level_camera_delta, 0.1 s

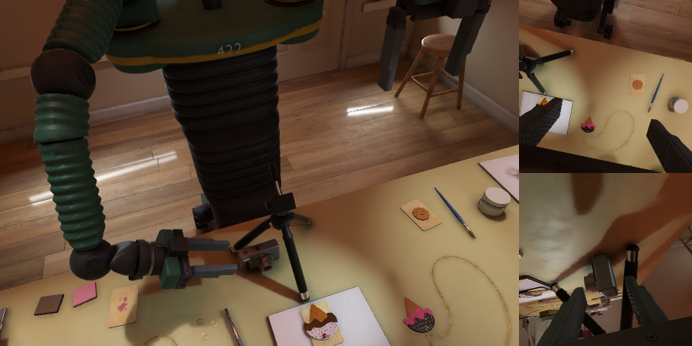R -112 633 381, 81 51 28, -33 0 95, 51. L 237 278 485, 0 100 0, 96 0 28, 110. Camera 1458, -5 71 71, 100 6 0

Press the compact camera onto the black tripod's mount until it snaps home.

R516509505499500501484 L500500500500500500500
